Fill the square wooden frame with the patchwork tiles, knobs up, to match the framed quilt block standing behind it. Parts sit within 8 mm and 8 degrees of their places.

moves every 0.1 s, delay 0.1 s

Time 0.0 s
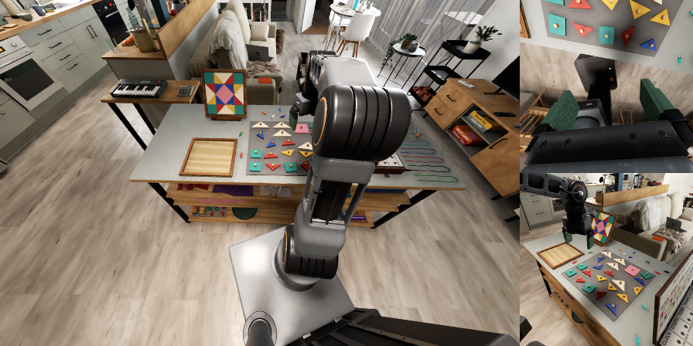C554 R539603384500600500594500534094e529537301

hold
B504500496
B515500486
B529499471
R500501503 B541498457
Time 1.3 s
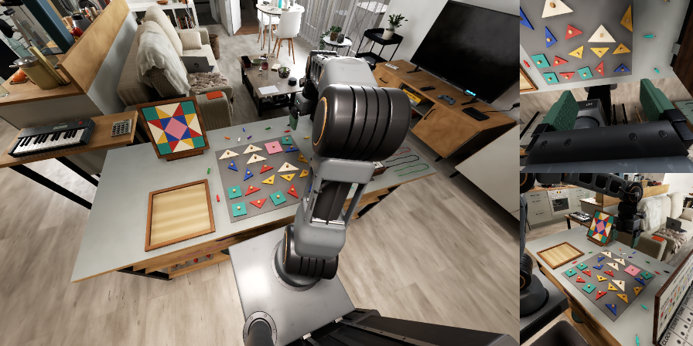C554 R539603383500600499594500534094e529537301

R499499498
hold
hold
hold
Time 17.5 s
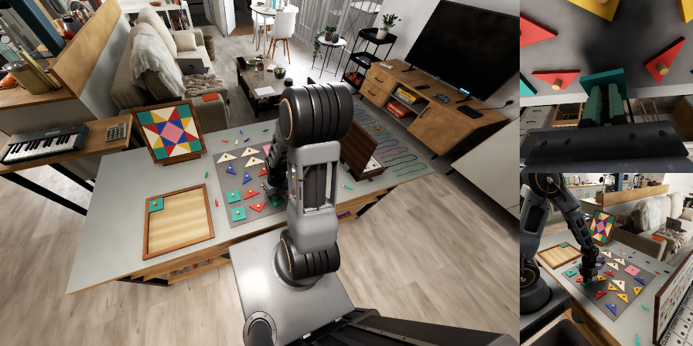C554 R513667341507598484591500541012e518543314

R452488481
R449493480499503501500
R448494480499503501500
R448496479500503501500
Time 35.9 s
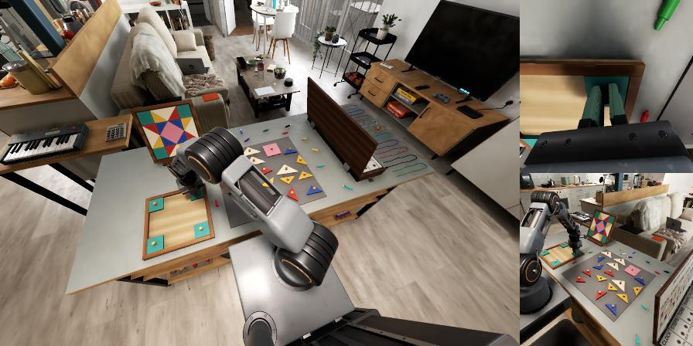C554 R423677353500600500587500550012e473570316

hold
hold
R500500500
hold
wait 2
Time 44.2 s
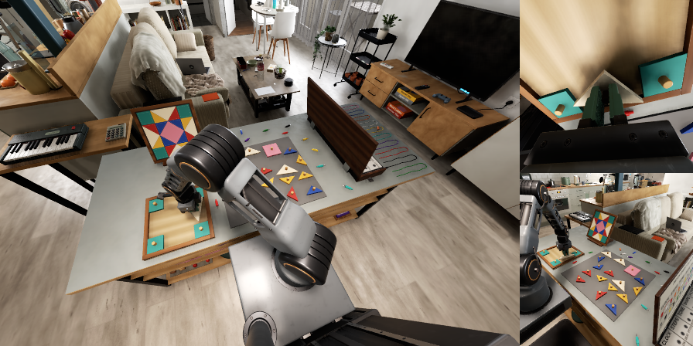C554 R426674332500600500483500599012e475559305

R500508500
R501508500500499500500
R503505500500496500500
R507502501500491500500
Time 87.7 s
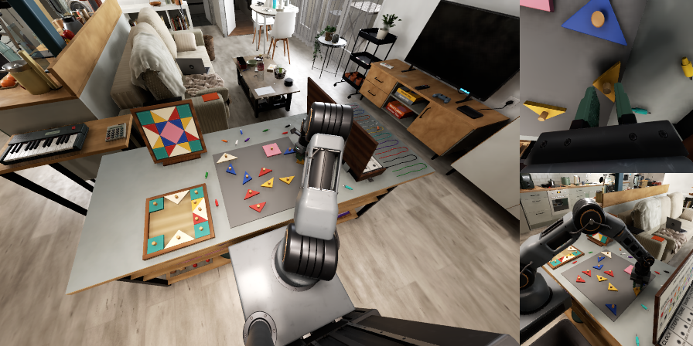C554 R551673404500600500577500564026e539568340

R500518500500500500474
R500514500
hold
hold
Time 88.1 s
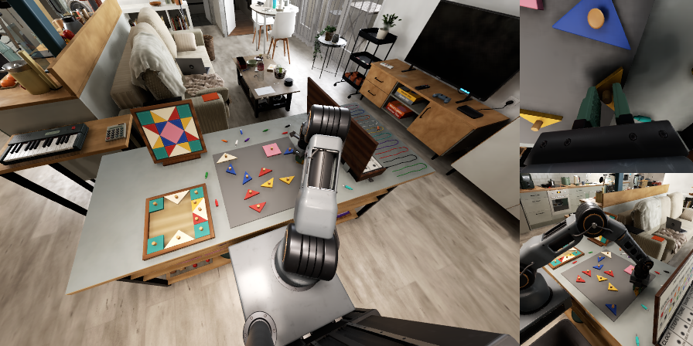C554 R551678404500600500577500564017e539571342

hold
hold
R500500500
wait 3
R500488500
R498477499
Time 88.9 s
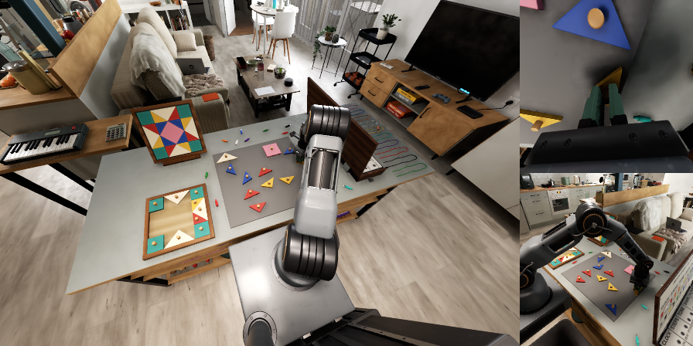C554 R551678404500600500577500564012e539571342

R487473494500498500500
R474476489499496500500
R461484484499495500500
R453492480500494500500
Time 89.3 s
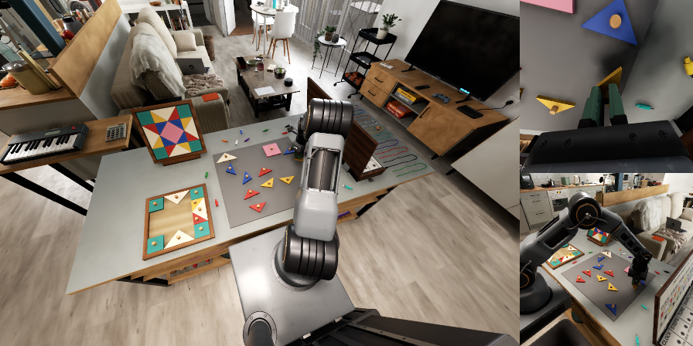C554 R546667401500600500575500566012e536563337

R450495479500494500500
R449495479500494501500
R449496479500494501500
R449496479499494501500
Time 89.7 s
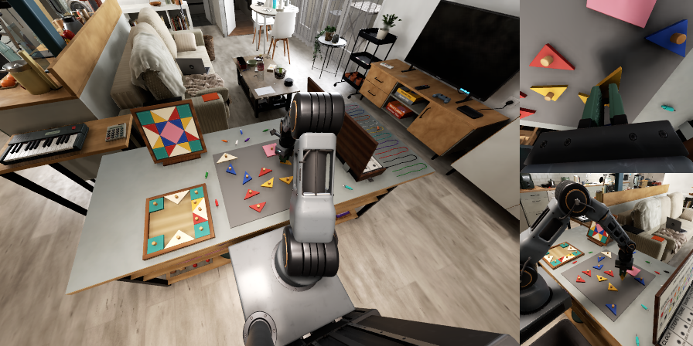C554 R524664392500600501568499573012e525555331

R449497479499494500500
R450497480500494500500
R449497479500494501500
R449497479500494501500
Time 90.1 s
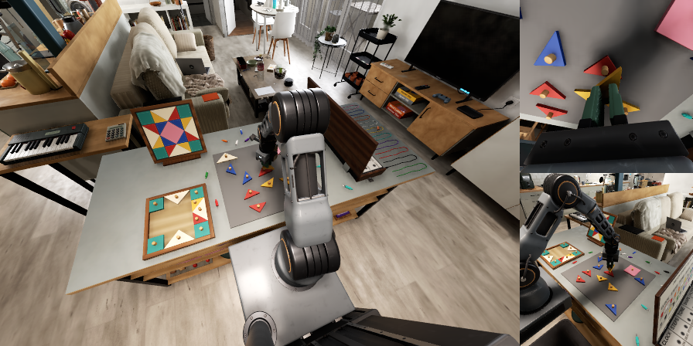C554 R499663382500600500561499580012e512551325

R449499479500494500500
R449499479499494500500
R449499479499494501500
R450500479500494501500
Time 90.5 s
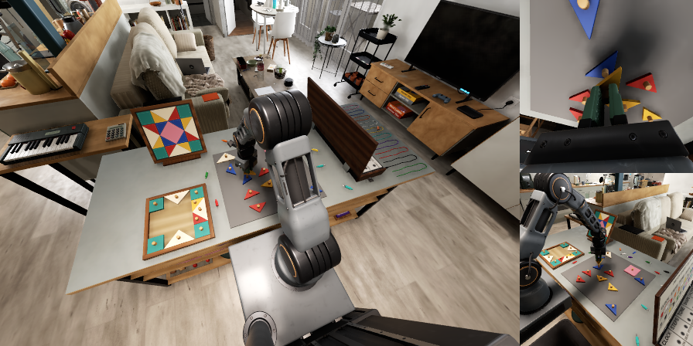C554 R480662374501600500554499584012e505550321

R450501479500494501500
R449501479500494500500
R450501479500494500500
R450502480500494501500
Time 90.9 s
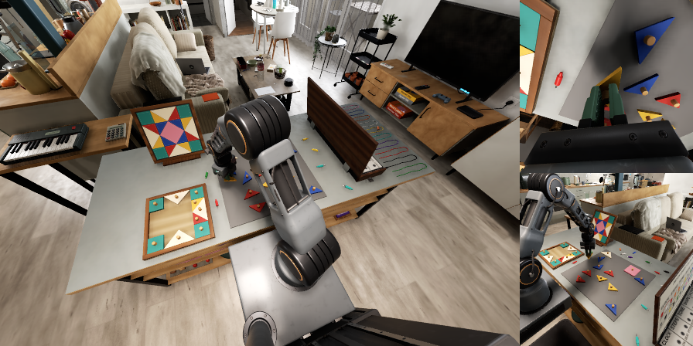C554 R457662364501600500546499589012e494552317

R450503480499494501500
R449503479499494501500
R449503479500494500500
R450503479500494500500
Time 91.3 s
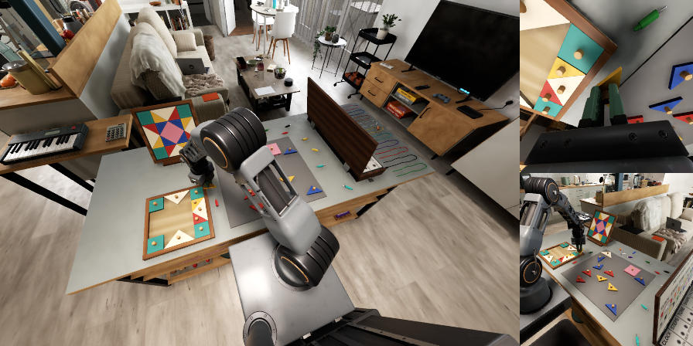C554 R435663355500600500538500593012e483557314

R450504479500494501500
R450504479500494501500
R450505479500494500500
R451506480500494500500
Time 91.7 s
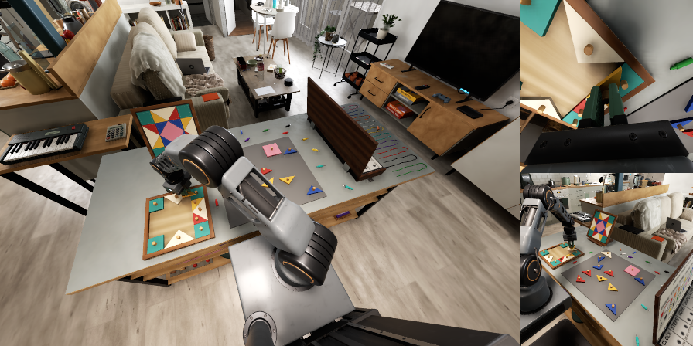C554 R413665346500600500529500596012e472565310

R459508483500495501500
R469511487500496501500
R483516493
R495518498
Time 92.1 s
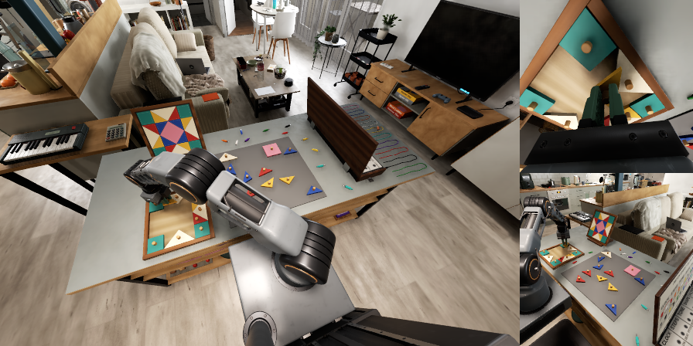C554 R394670338500600500521500598012e461580307

R501512501
R501504501500499500500
hold
hold
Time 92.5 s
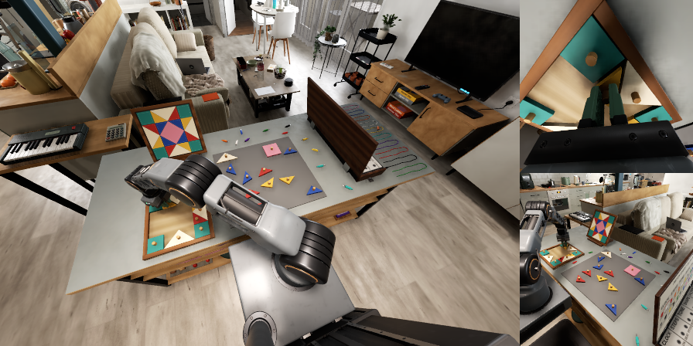C554 R393674337500600500520500598012e460581307

hold
hold
R501500500
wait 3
R501504500500501500500
R501509500
R500509502
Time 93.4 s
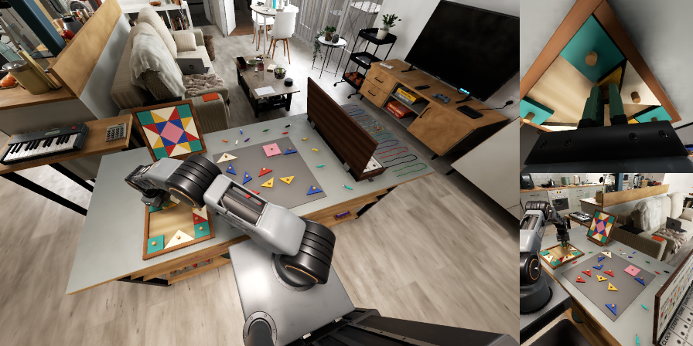C554 R394674337500600500521500598012e460582307

R498505503
R497503505
R496501506
R498501504
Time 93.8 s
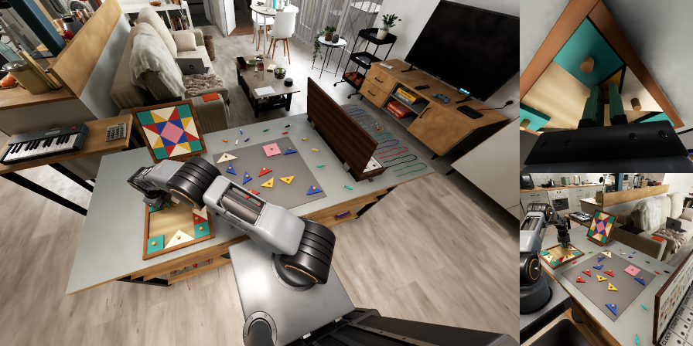C554 R393677339500600500521500598012e459584308

hold
hold
R500501500500500500510
hold
hold
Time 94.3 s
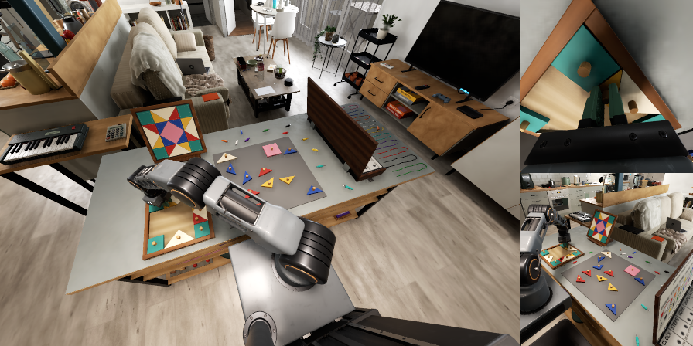C554 R392677340500600500521500598012e459586308

hold
R500499500
hold
hold
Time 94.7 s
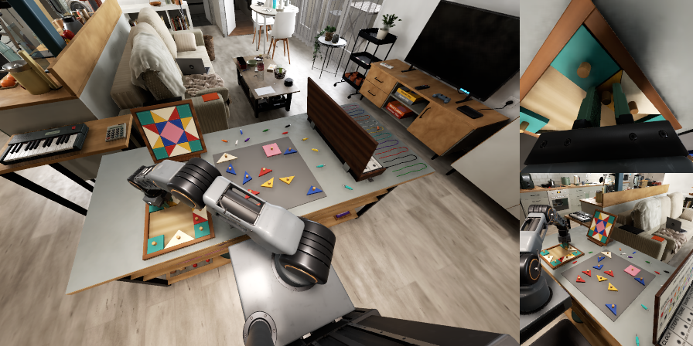C554 R392678340500600500521500598022e459586308

hold
R500488500
R501477502
R508473510
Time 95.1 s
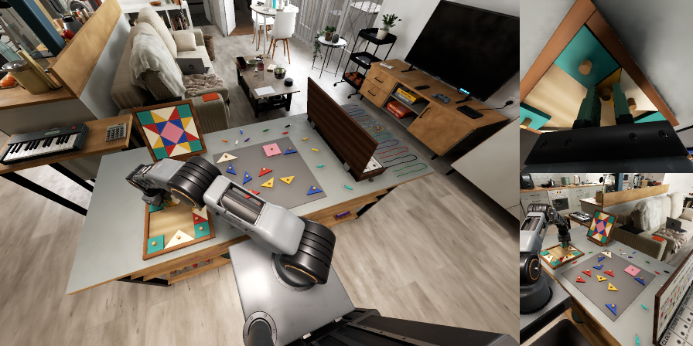C554 R392672340500600500521500598022e460583308

R517476520500500500505
R525481530
R530488535
R532493538500499500500
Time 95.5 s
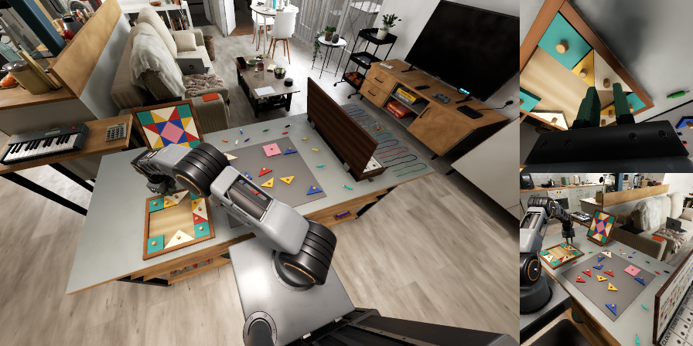C554 R402664352500600500521500598027e467575313

R532495538
R532495538
R532496538
R533498538500499500500
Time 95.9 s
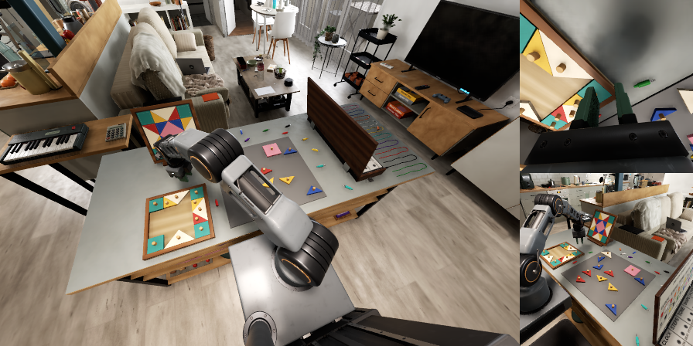C554 R415662367500600500520500598027e472573319

R533500538
R532501538
R532503538
R532504538
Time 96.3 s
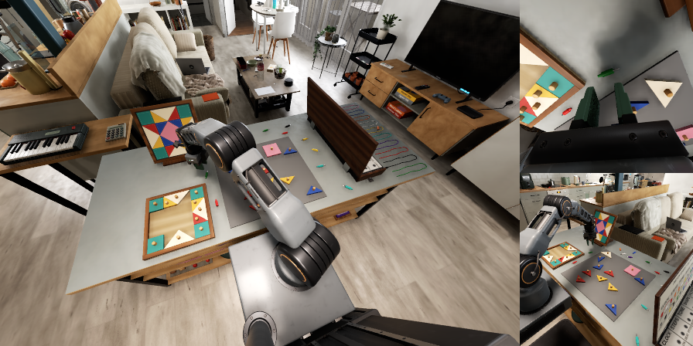C554 R429662383499600500519500598027e479573327

R532506538500499499500
R532507538
R531510537501499500500
R527517531
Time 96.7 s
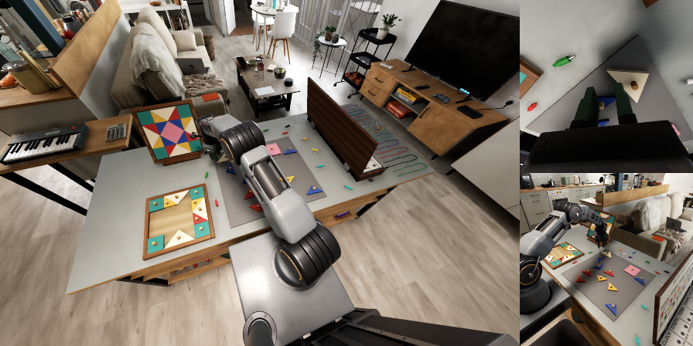C554 R443665400500600500518500598027e485579335

R521524524
R511517513
R503506504
hold
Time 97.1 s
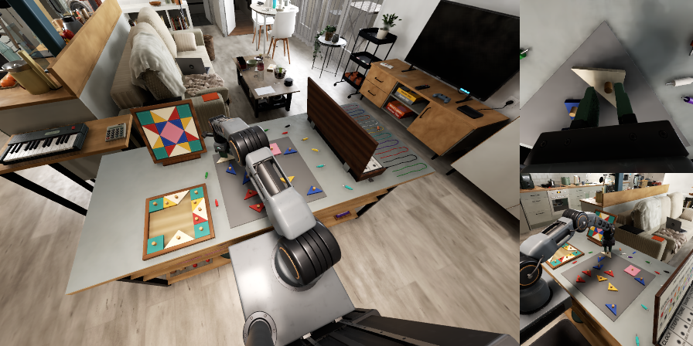C554 R451673409500600500518500598027e489588342

hold
hold
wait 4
R500503501
R501507502
